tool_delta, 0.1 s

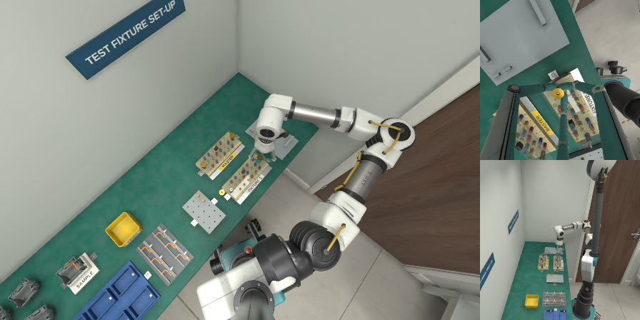R 92 881 347, 0 100 -1, -17 -1 -98, 13, tips 0 -15 197, 8 0 196, -7 15 198. Base. Camera 939, 0 93 36, 100 0 0

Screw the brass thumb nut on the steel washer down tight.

R497499498500500502522t501530487i469495485m523456478 B500500500
